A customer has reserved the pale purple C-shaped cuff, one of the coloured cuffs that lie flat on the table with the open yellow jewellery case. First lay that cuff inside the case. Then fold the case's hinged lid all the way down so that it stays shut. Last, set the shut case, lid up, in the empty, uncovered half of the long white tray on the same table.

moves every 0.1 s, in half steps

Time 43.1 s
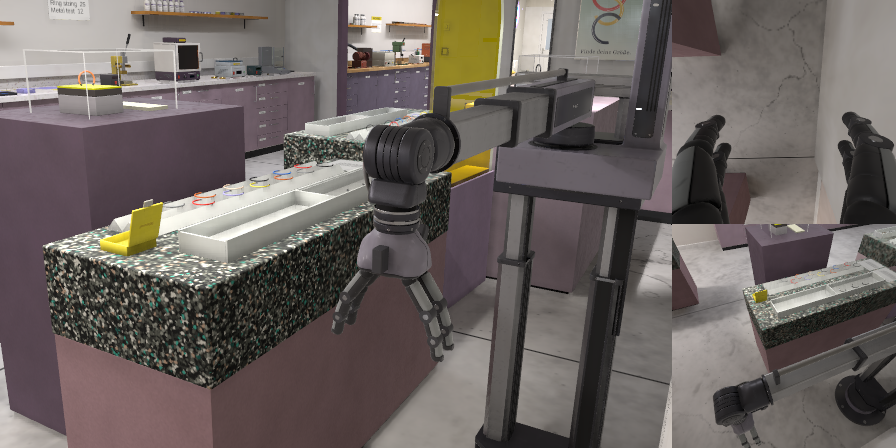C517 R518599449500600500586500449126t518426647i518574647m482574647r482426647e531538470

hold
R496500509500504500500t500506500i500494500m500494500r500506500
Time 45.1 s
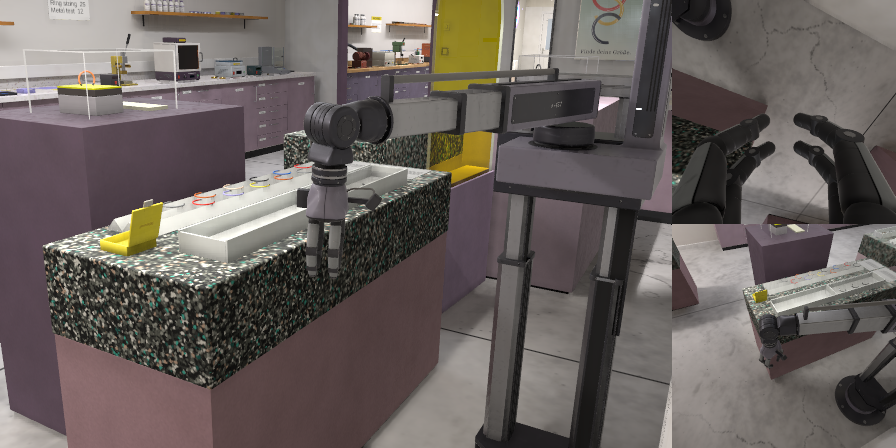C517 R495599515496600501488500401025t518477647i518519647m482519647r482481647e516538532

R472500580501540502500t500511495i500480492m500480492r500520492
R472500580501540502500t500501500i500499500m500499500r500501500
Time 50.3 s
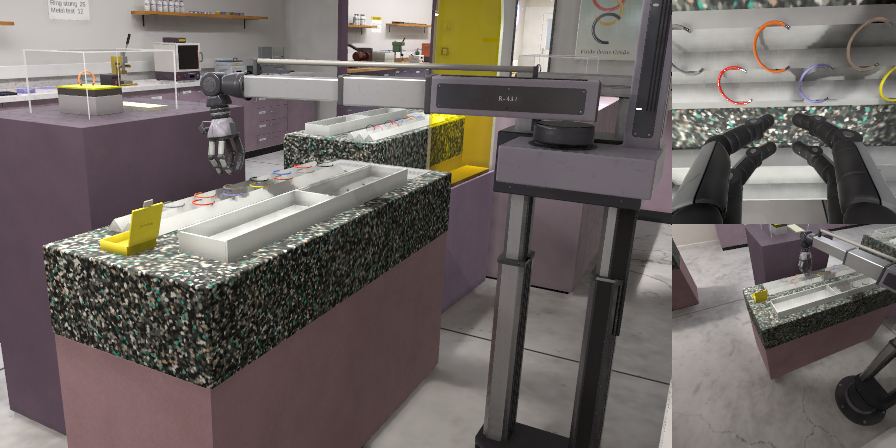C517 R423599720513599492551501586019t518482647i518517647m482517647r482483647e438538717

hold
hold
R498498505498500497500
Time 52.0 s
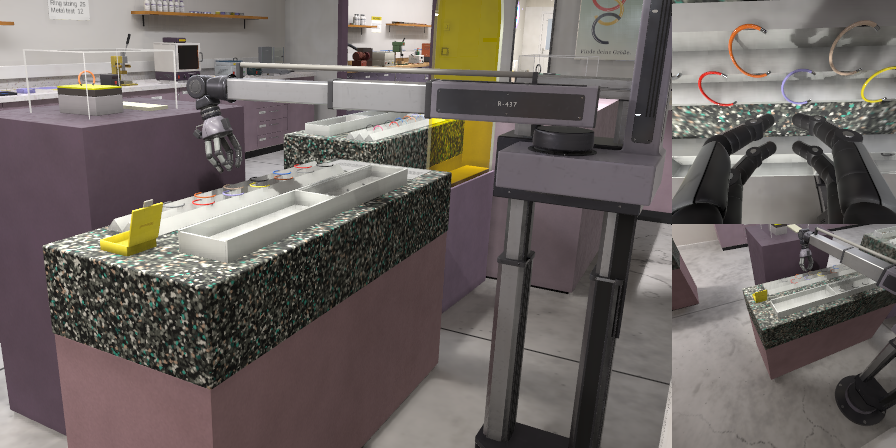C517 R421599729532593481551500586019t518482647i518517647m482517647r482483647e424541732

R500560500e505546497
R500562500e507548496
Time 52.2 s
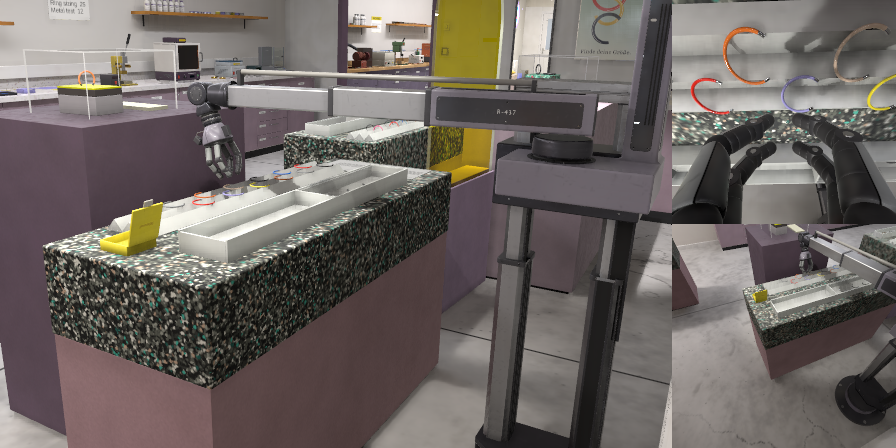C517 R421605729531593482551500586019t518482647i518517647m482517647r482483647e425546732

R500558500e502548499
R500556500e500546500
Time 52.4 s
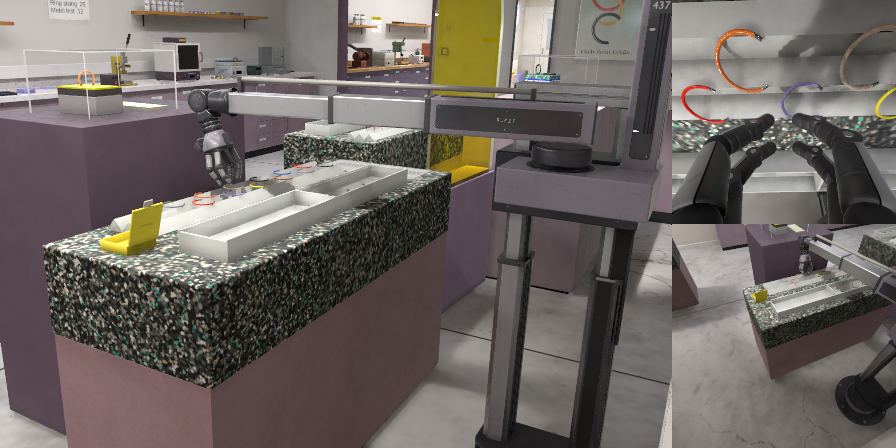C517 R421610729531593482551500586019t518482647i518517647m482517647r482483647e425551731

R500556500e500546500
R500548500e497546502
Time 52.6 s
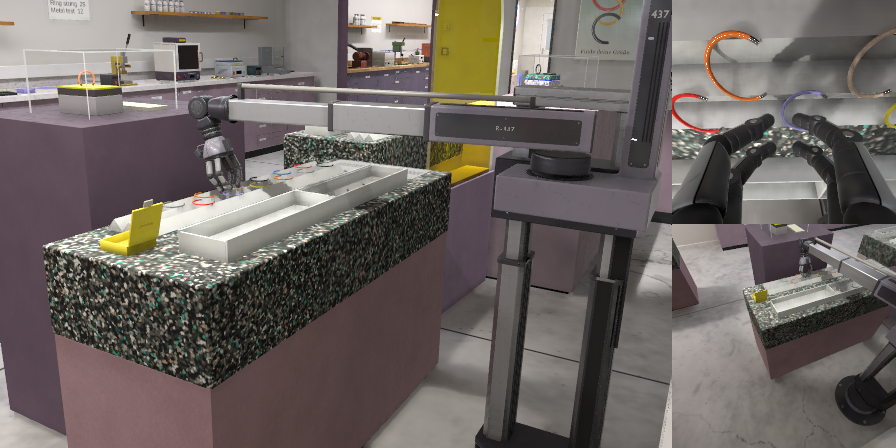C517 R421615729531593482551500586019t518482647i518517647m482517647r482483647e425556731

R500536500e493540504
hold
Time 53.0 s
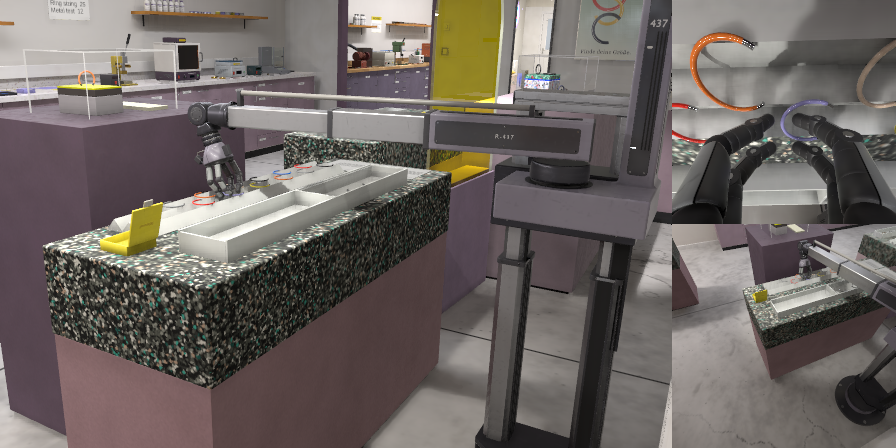C517 R421618729532593481551500586019t518482647i518517647m482517647r482483647e424561732

hold
Rt500502500i500499500m500498500r500502500
Rt500506500i500495500m500495500r500506500
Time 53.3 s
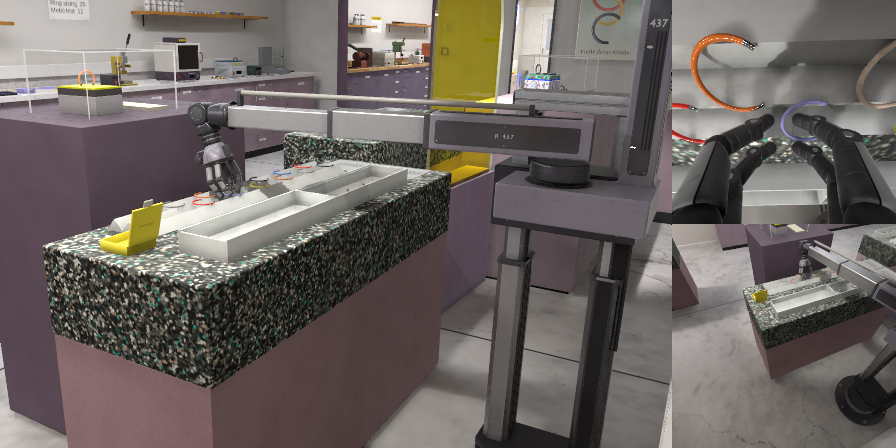C517 R421618729532593481551500586018t518483647i518517647m482517647r482483647e424561732

hold
Rt500506500i500495500m500494500r500506500
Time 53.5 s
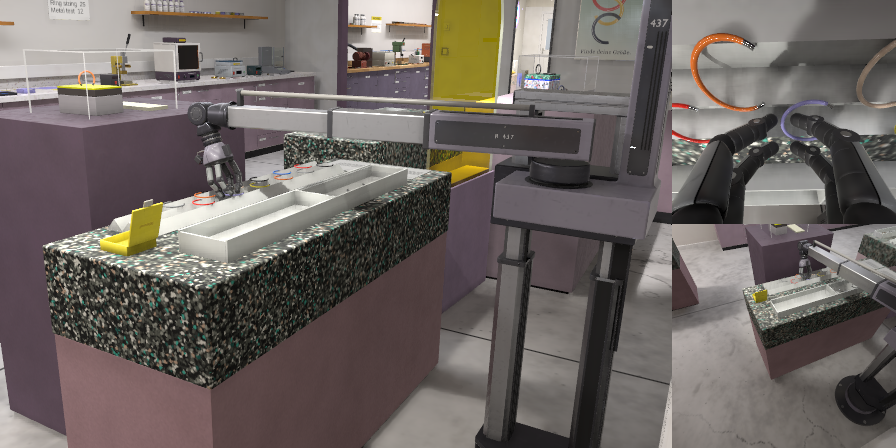C517 R421618729532593481551500586011t518487647i518514647m482514647r482487647e424561732

Rt500506500i500495500m500494500r500506500
Rt500506500i500495500m500494500r500506500
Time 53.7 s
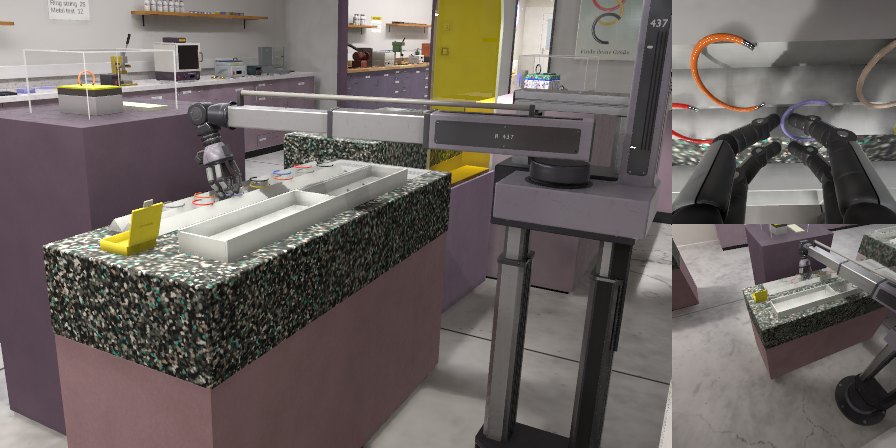C517 R421618729532593481551500586005t518490647i518512647m482511647r482490647e424561732

Rt500506500i500495500m500494500r500506500
Rt500502499i500498499m500498499r500502499
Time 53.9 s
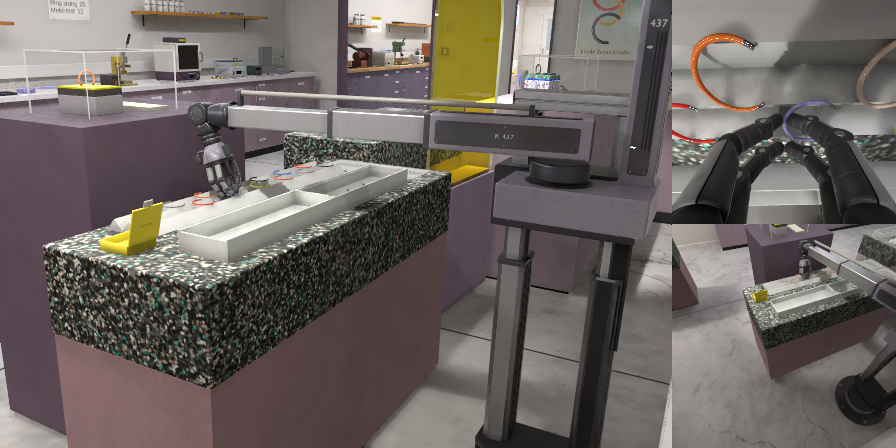C517 R421618729532593481551500586002t518492648i518510647m482508647r482493647e424561732

Rt500505497i500493497m500495497r500506497
Rt500507496i500488495m500490495r500510495
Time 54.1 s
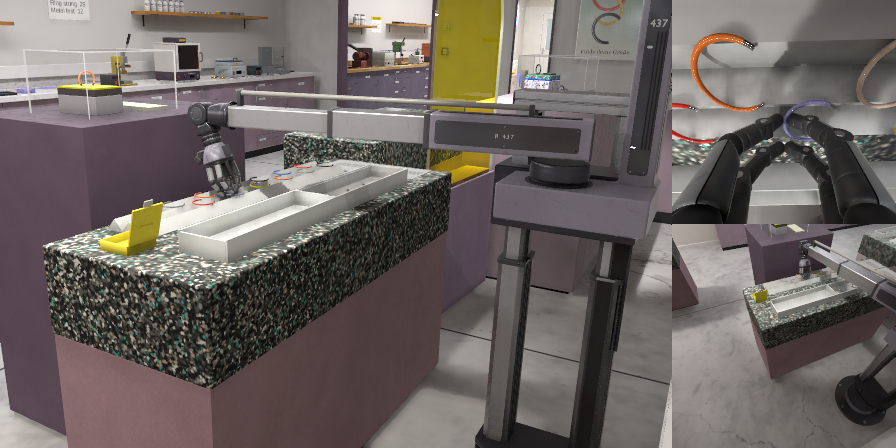C517 R421618729532593481551500586001t518493647i518510647m482507647r482493647e424561732

Ri500489495
Rt500507497i500489495
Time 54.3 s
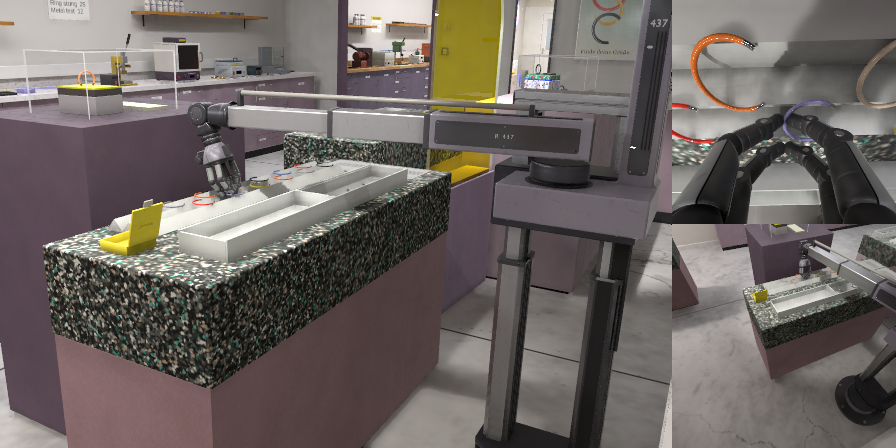C517 R421618729532593481551500586000t518493647i518509647m482506646r482494646e424561732

R500494500
R500480500e500480500
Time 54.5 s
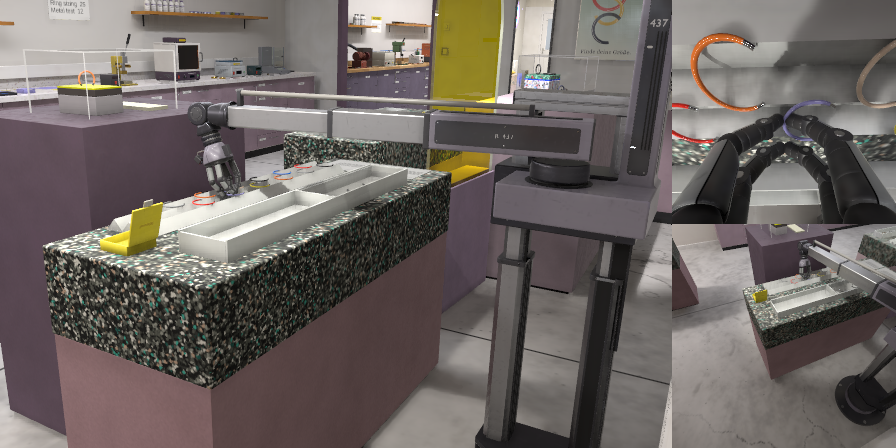C517 R421618729532593481551500586000t518493647i518509647m482506646r482494646e424561732

R500462500e498464501
R500452500e498454501
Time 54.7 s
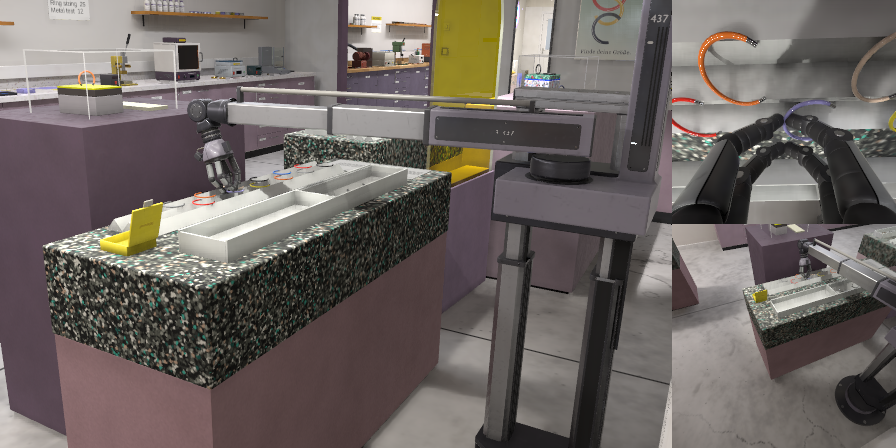C517 R421616729532593481551500586000t518493647i518509647m482506646r482494646e424557732

R500452500e500452500
R500462500e500462500
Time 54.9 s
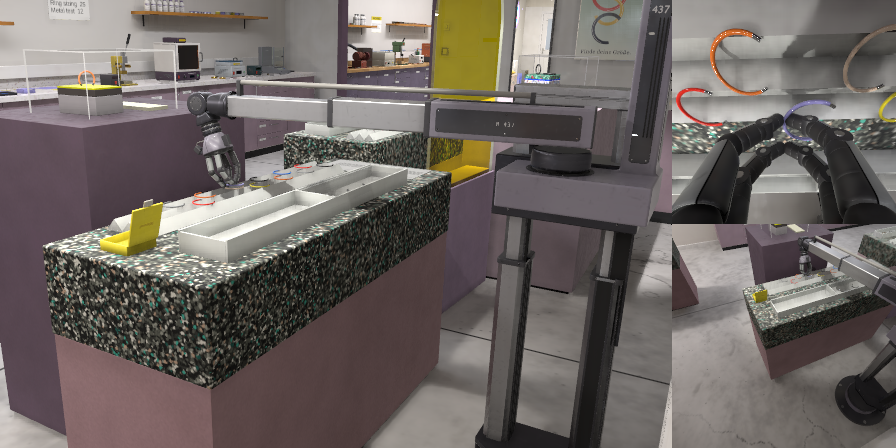C517 R421611729532593481551500586000t518493647i518509647m482506646r482494646e424552732

R500480500
hold
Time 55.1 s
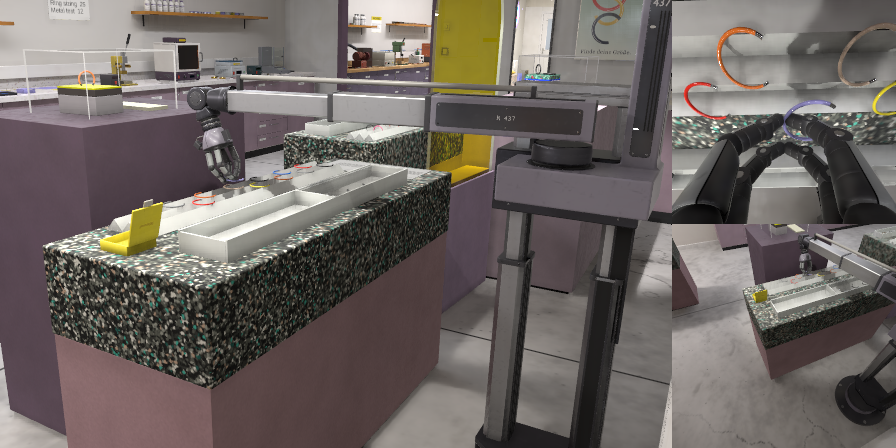C517 R421607729532593481551500586000t518493647i518509647m482506646r482494646e424550732

hold
R491500480498500501500
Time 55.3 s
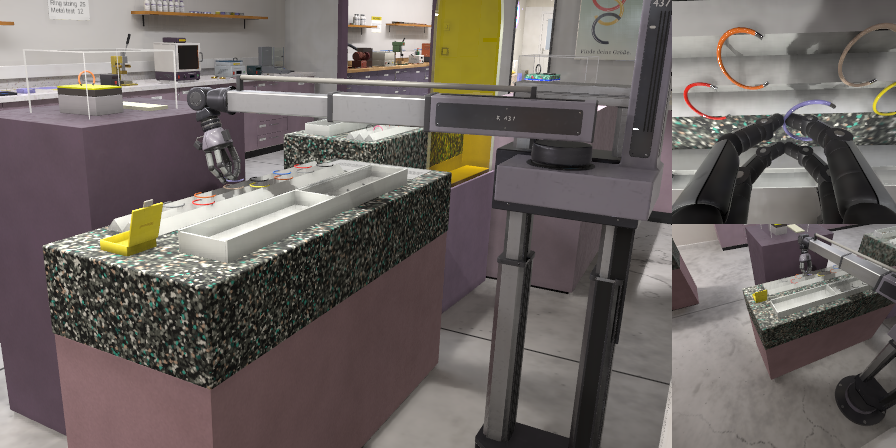C517 R421607729532593481551500586000t518493647i518509647m482506646r482494646e424550732

R482500455498500504500
R467502425498500505500
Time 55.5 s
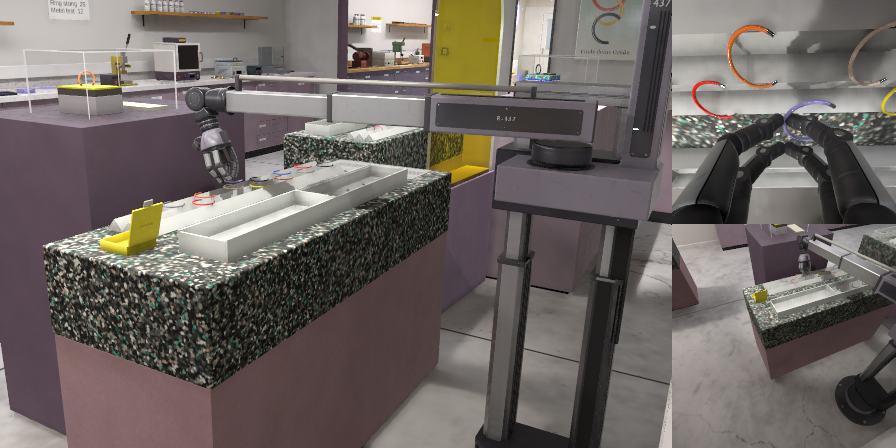C517 R420607727532593480551501586000t518493647i518509647m482506646r482494646e423550729

R461502407498500505500
R456502398497500506500
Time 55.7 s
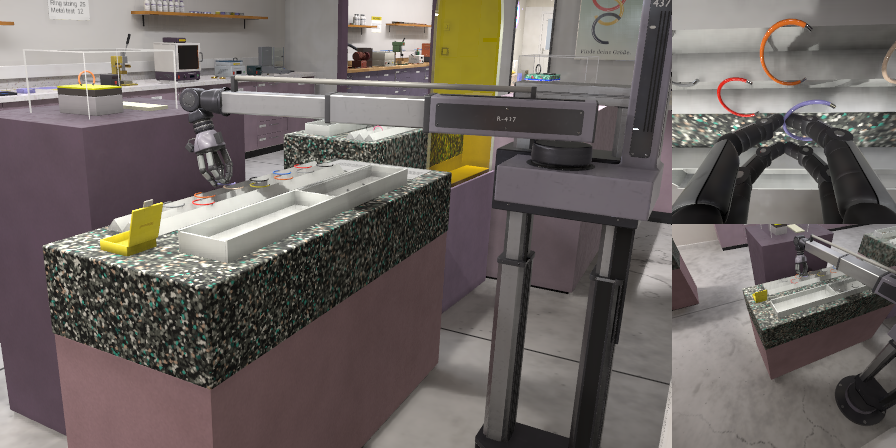C517 R415607716530593480551503586000t518493647i518509647m482506646r482494646e421550721

R455502397497500506500
R455502397498500508500
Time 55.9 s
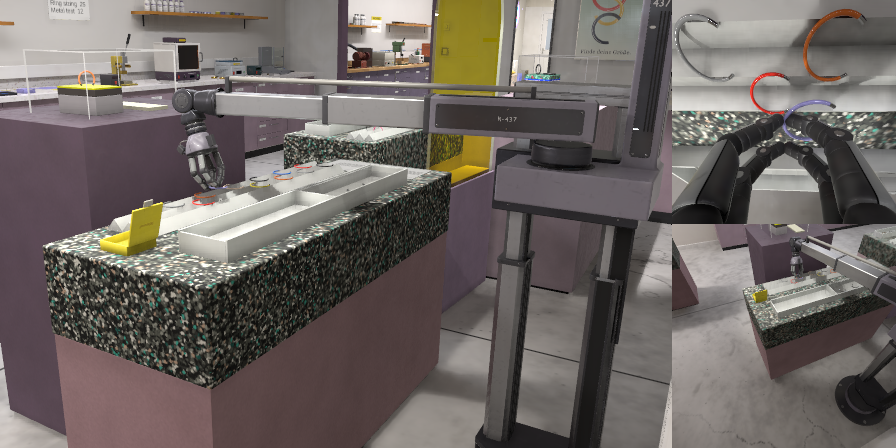C517 R411608706527594479551505586000t518493647i518509647m482506646r482494646e418550712

R455502397498500508500
R456502398497500506500
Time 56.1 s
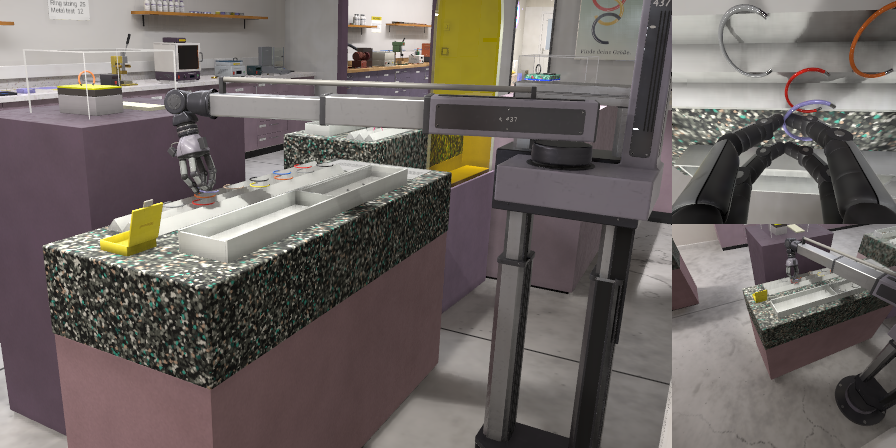C517 R406608695525594478551506586000t518493647i518509647m482506646r482494646e415550702

R454502395495500507500
R455502397497500506500
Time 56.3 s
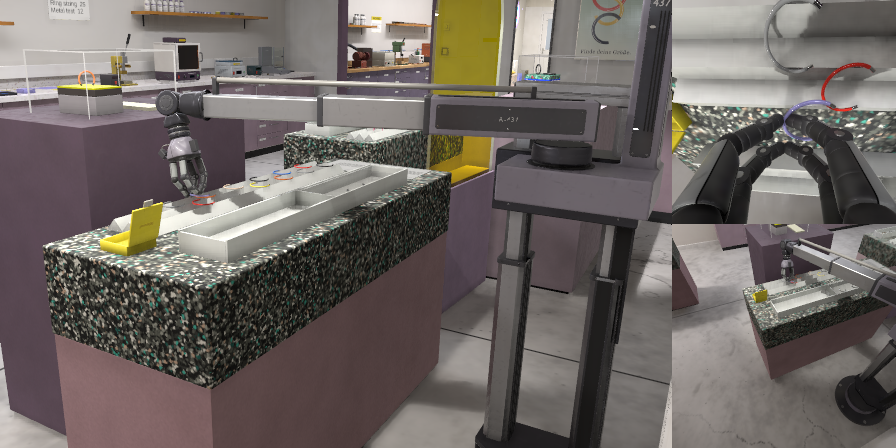C517 R401608684523595477551509586000t518493647i518509647m482506646r482494646e412550693

R456502398497500506500
R454502395497502506500
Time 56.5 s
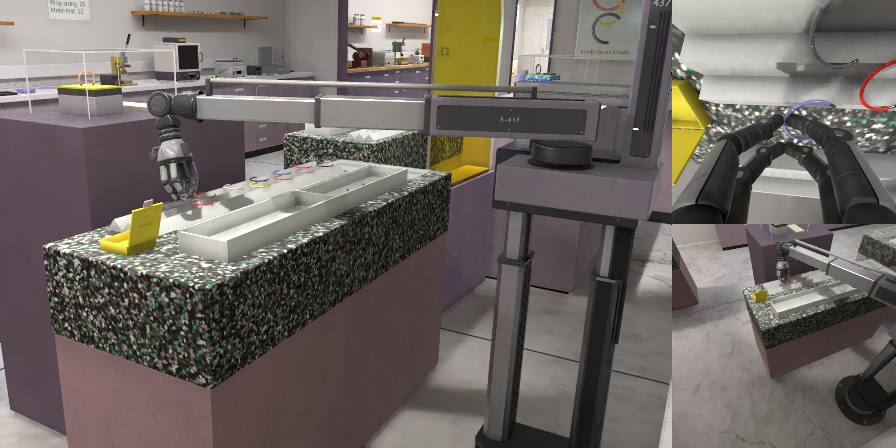C517 R397608673521595476550511586000t518493647i518509647m482506646r482494646e409550684

R456502398497502506500
R455500397495500507500
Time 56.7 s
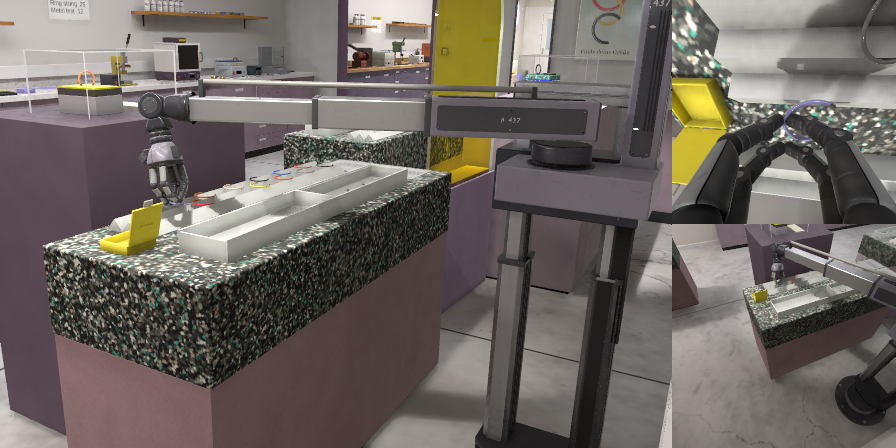C517 R392608663518595475551513585000t518493647i518509647m482506646r482494646e406550675

R455502397496500509500
R455502397498500508500
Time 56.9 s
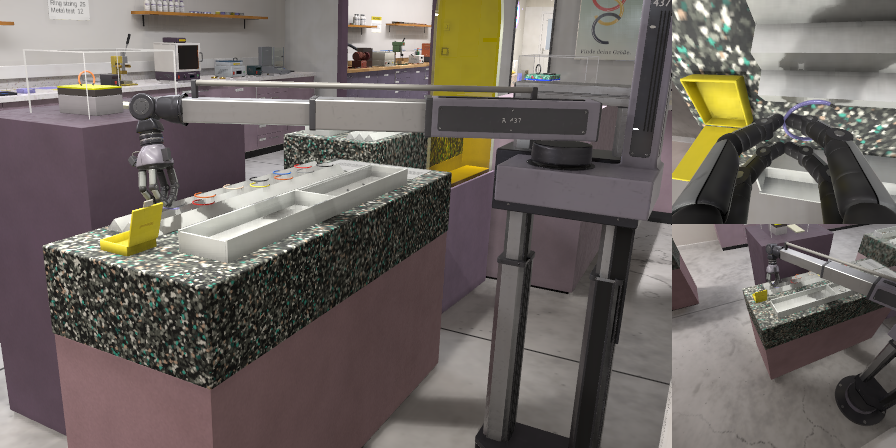C517 R389608655517595474550515585000t518493647i518509647m482506646r482494646e403550666

R456500394497500506500
R455500397497502506500
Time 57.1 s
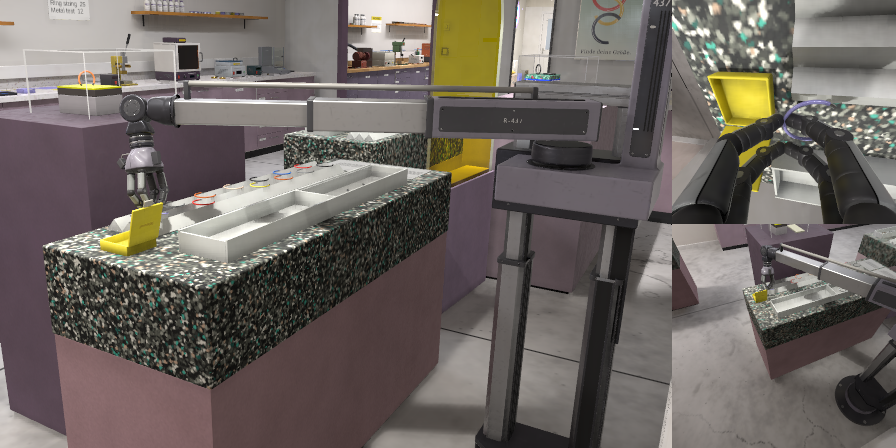C517 R383609641513595473550517585000t518493647i518509647m482506646r482494646e400550657

R456500403497502506500
R464500417497500506500
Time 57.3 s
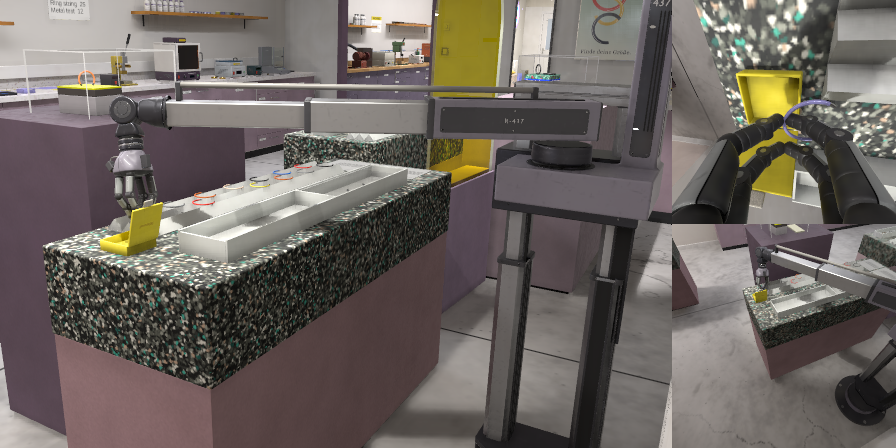C517 R378609631511595472550519585000t518493647i518509647m482506646r482494646e396550648

R473500440
R487500468
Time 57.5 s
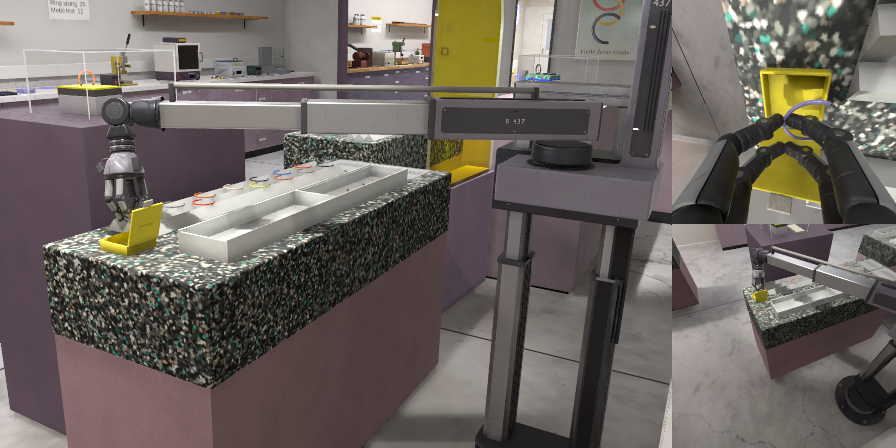C517 R375609625510595472549520585000t518493647i518509647m482506646r482494646e394550642

R496500489498502501500
R500500500
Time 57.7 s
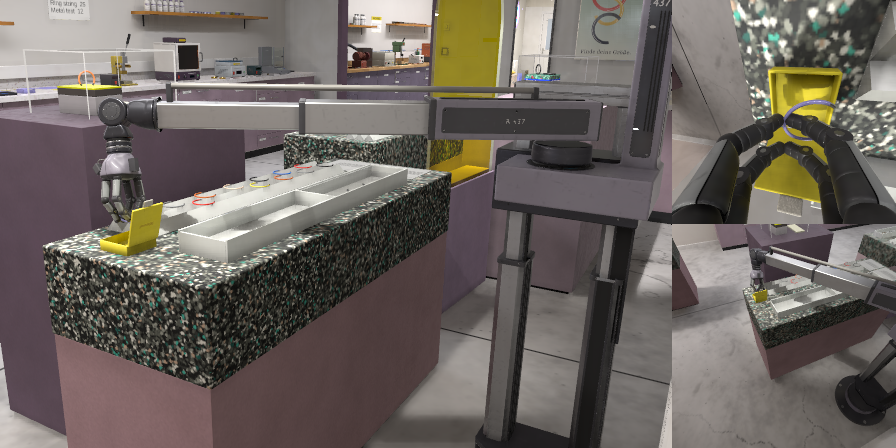C517 R375609623510595472549520585000t518493647i518509647m482506646r482494646e394550641

hold
hold
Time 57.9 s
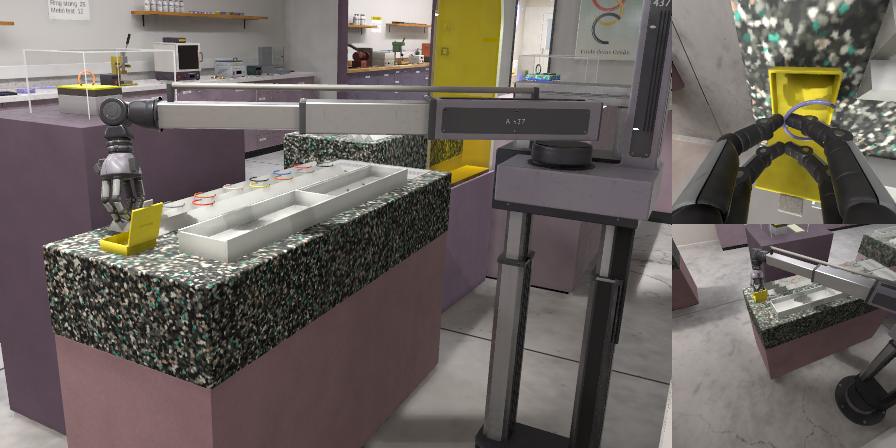C517 R375608623509595471550521584000t518493647i518509647m482506646r482494646e394550641

R500510500e501510502
R500526500e500526500
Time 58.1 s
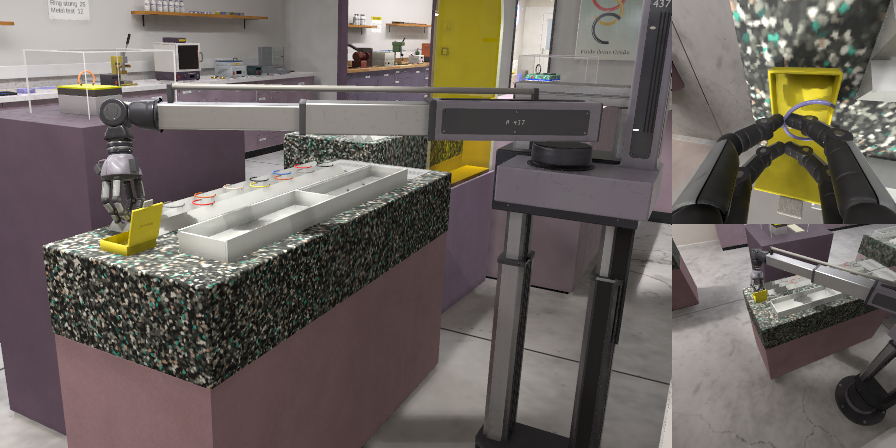C517 R375610623509595471550521584000t518493647i518509647m482506646r482494646e394550641

R500544500e501540497
R500556500e502548496
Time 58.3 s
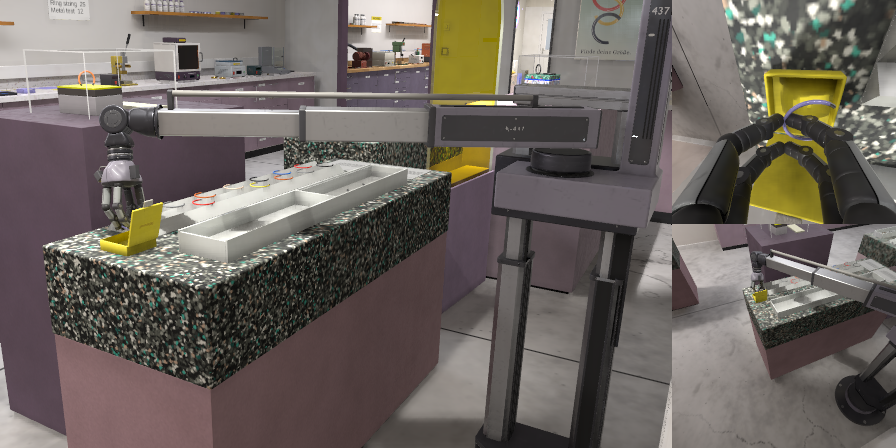C517 R375613623509595471550521584000t518493647i518509647m482506646r482494646e394554641

R501558502e502548496
R500552500e502548499
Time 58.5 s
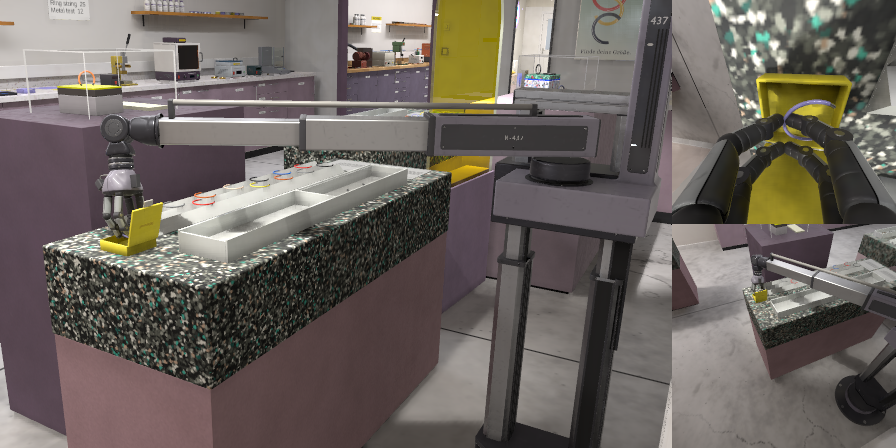C517 R375620623509596472550520584000t518493647i518509647m482506646r482494646e394560641

R500542500e499542503
hold
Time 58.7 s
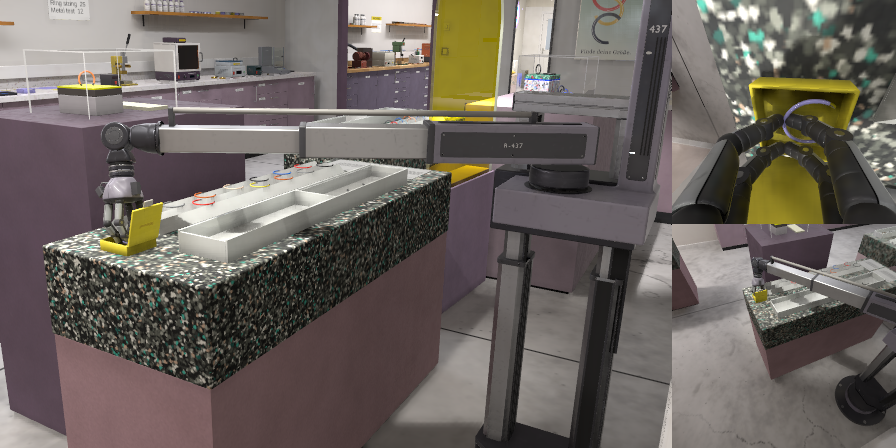C517 R375624623509595471550521584000t518493647i518509646m482506646r482494646e394564641

hold
R500498500
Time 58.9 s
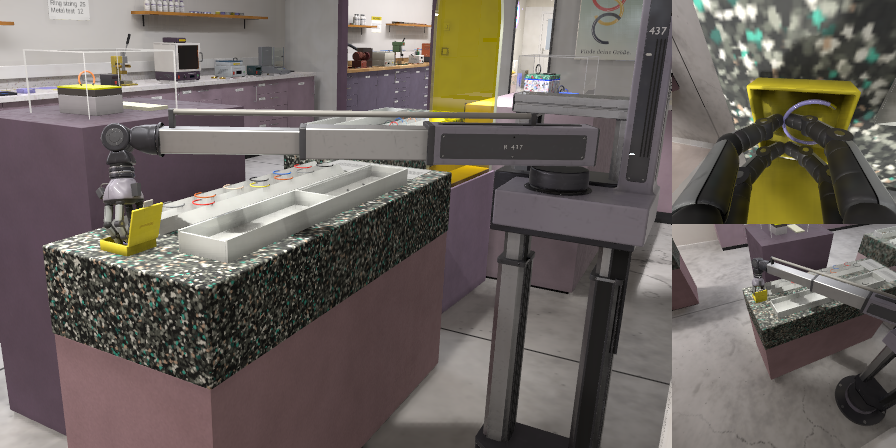C517 R375624623509595471550521584000t518493647i518509646m482506646r482494646e394565641

hold
hold
Rt500504498i500494498m500495498r500505498
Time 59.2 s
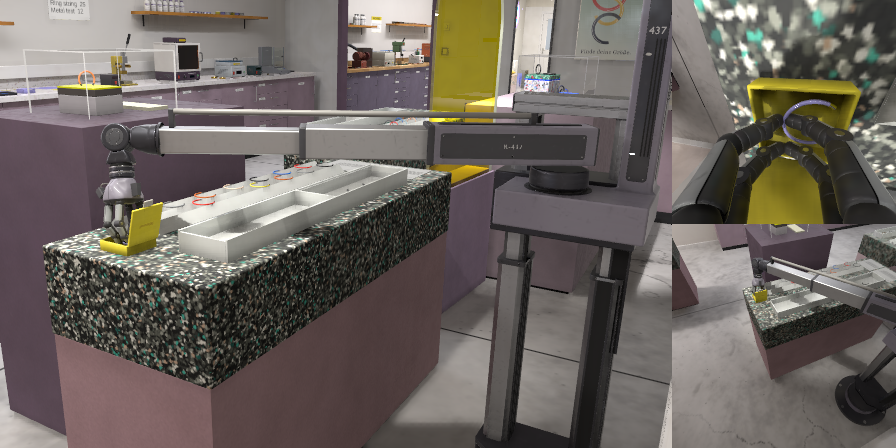C517 R375624623509595471550521584000t518493647i518509646m482506646r482494646e394565641

Rt500501500i500499500m500499500r500501500
Rt500499500i500501500m500501500r500499500
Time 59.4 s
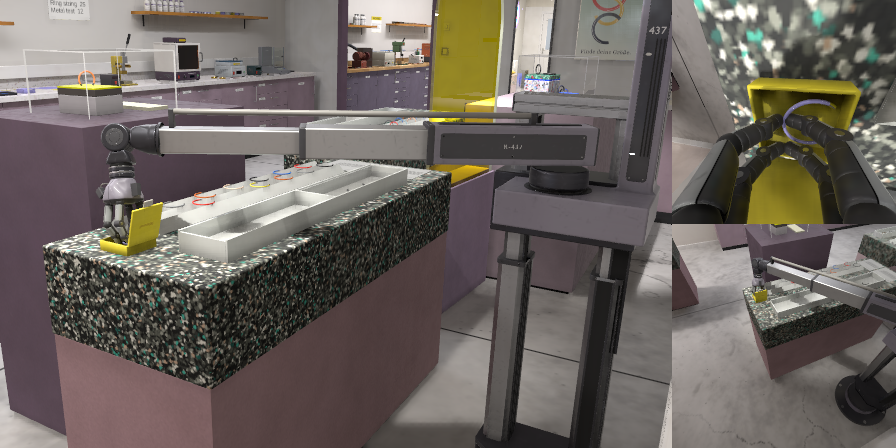C517 R375624623509595471550521584001t518492647i518509647m482507646r482494647e394565641

Rt500498500i500501500m500502500r500498500
Rt500498499i500502499m500502499r500498499
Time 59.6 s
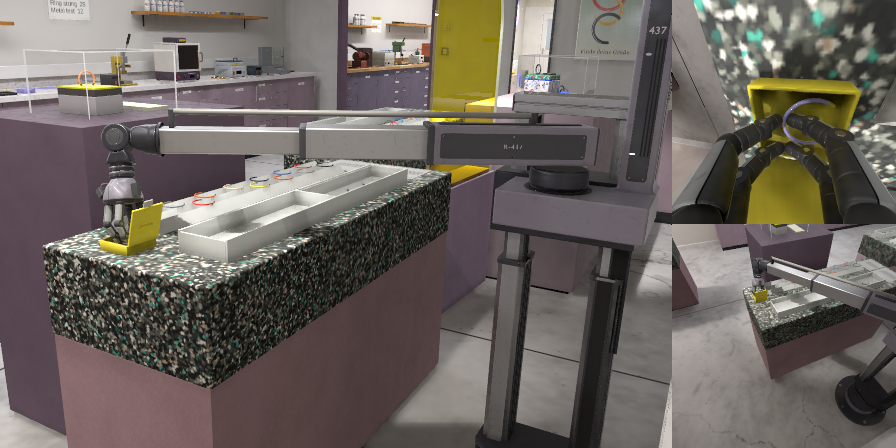C517 R375624623509595471550521584003t518491647i518510647m482508646r482493647e394565641

Rt500497500i500503500m500503500r500497500
Rt500495500i500506500m500505500r500494500
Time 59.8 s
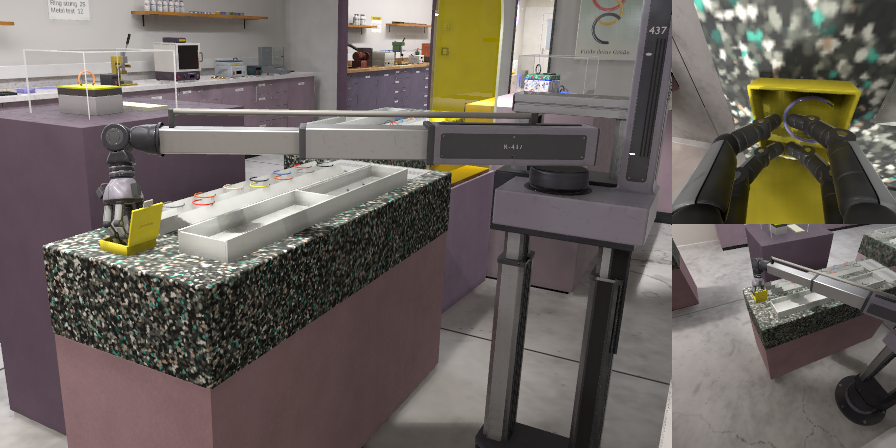C517 R375624623509595471550521584005t518490647i518511646m482509646r482492646e394565641

Ri500504500m500505500
Ri500502500m500504500
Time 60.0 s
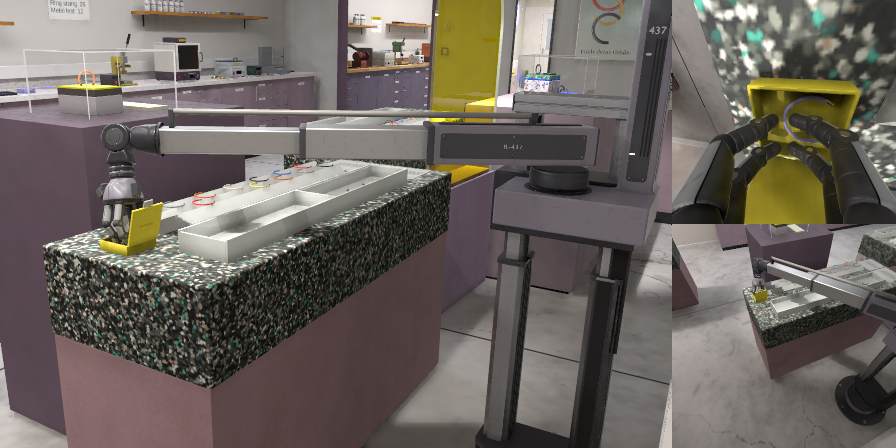C517 R375624623509595471550521584011t518487647i518514646m482512646r482488646e394565641

Rr500498500
Ri500501501
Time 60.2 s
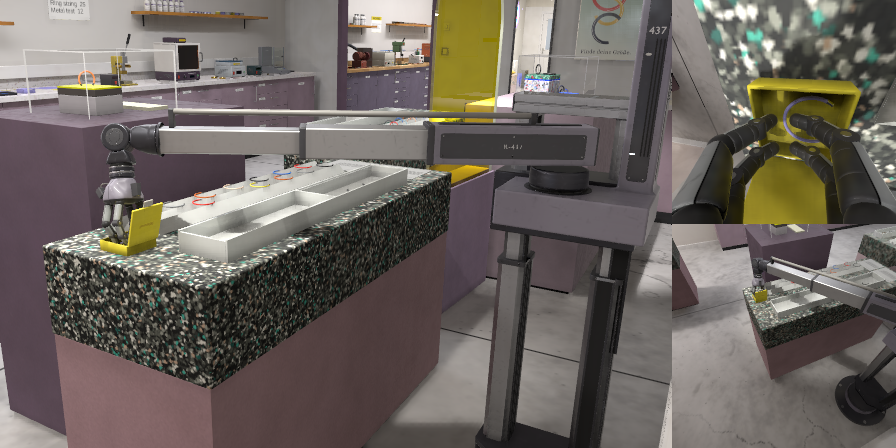C517 R375624623509595471550521584012t518486647i518514646m482514646r482487646e394565641

Rr500499500
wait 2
R500498500
R500486500i500502501e500486500
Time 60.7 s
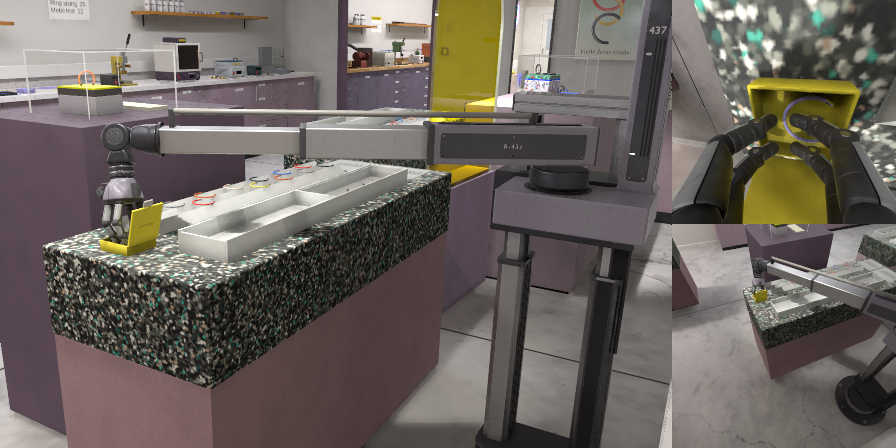C517 R375623623509595471550521584013t518486647i518514647m482514646r482486646e394565641

R500468500e500468500
R500450500i500500499e499456503
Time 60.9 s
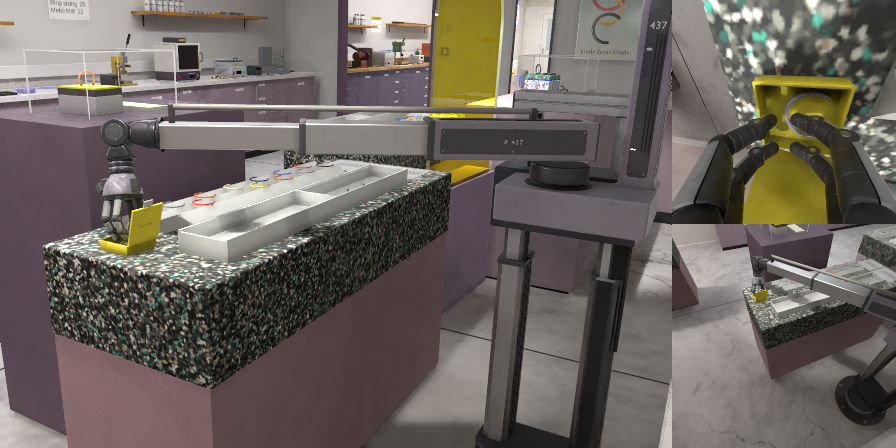C517 R375621623509595471550521584014t518486647i518515647m482514646r482486646e394562641

R500440500i500499499e498452505
R500442500e498452505
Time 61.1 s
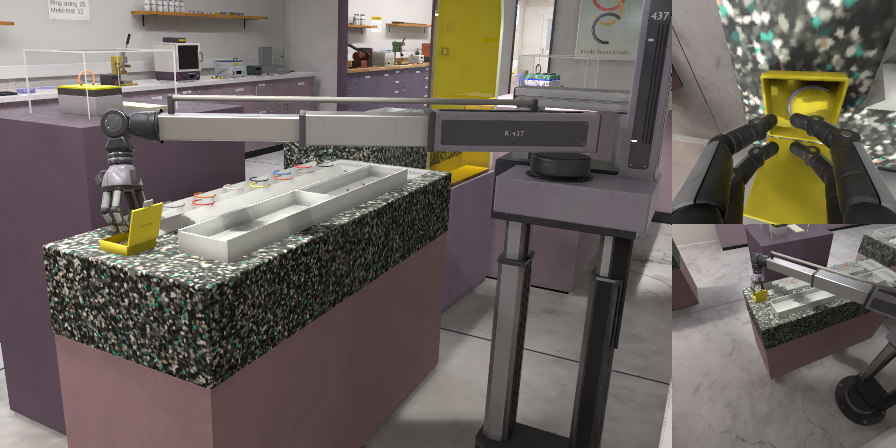C517 R375615623509595470550521584013t518486647i518515646m482514646r482486646e394557642

R500442500e499454503
R500450500e501452497
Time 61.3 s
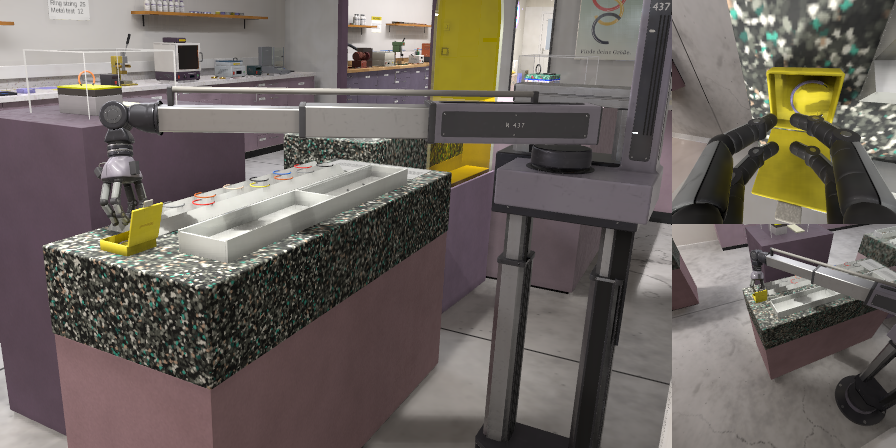C517 R375609623510595470550522584013t518486647i518515646m482514646r482486646e394552642

R500464500e502462495
hold
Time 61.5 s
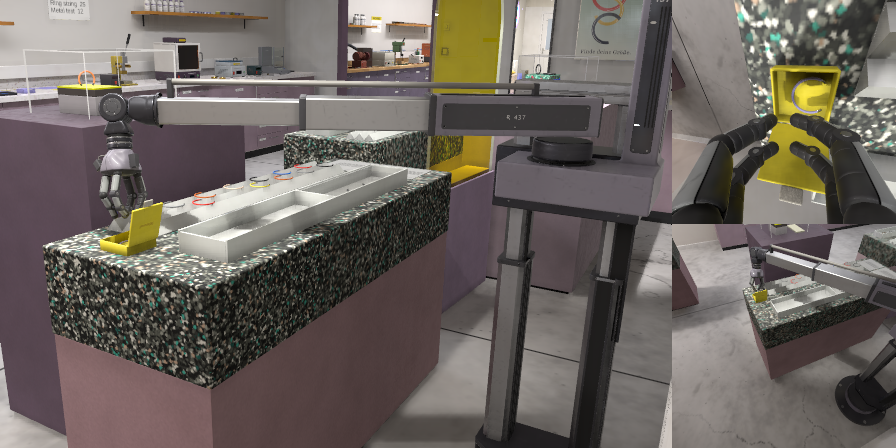C517 R375606623509595471550521584013t518486647i518515646m482514646r482486646e394548641

hold
hold
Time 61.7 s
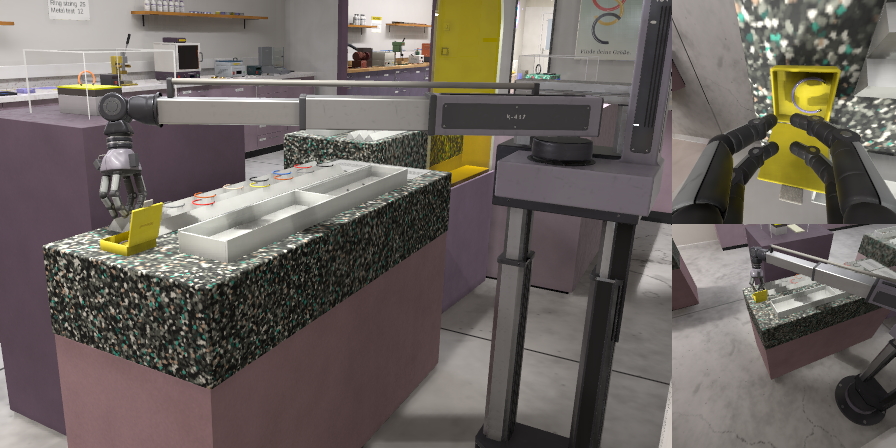C517 R375606623509595471550521584013t518486647i518515646m482514646r482486646e394547641

hold
hold
R501502502504500502500t500495499i500505500m500505500r500495500
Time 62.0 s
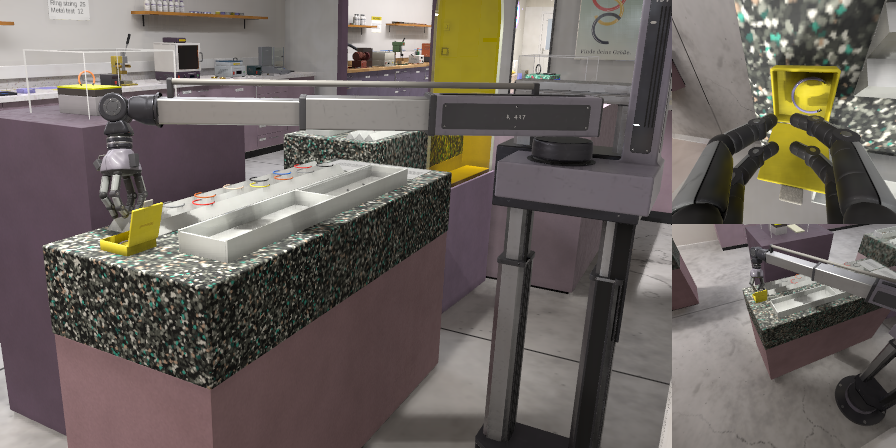C517 R375606623509595471550521584013t518486647i518515646m482514646r482486646e394547641

R501504502508500502500t500489499i500510500m500511500r500489500
R504506502511500503500t500485500i500515500m500516500r500484500
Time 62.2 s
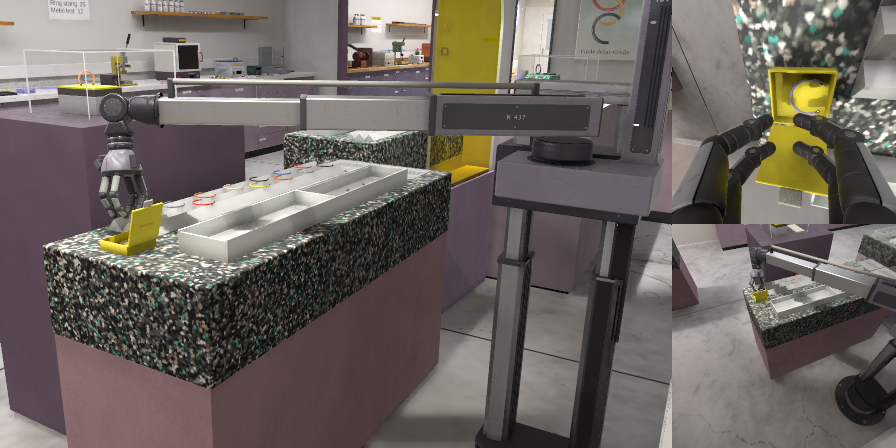C517 R375607623508596474550519585026t518479646i518520646m482520646r482480646e395547640

R504508502514502504500t500483500i500518500m500518500r500482500
R505508504516502505500t500482500i500519500m500519500r500481500
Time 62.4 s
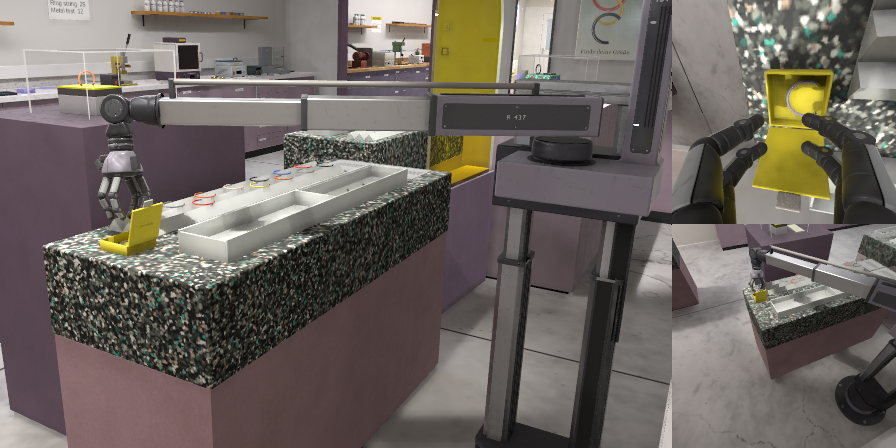C517 R375607624506598479550515585047t518468647i518531646m482531646r482469647e396547639

R504506502517502506500t500482500i500519500m500519500r500481500
R504506502517502506500t500482500i500519500m500519500r500481500
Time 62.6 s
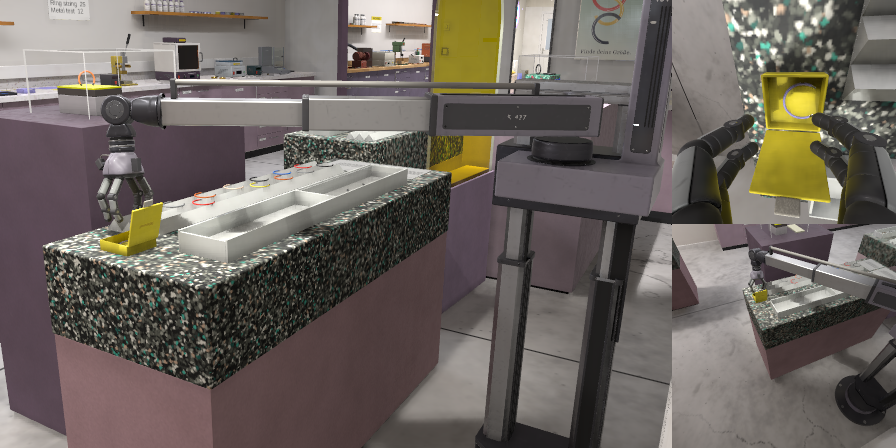C517 R376608624504599485550511586069t518457647i518542647m482542647r482458647e397547636

R505506504516502505500t500482500i500519500m500519500r500481500
R503504505516500505500t500483500i500519500m500519500r500481500
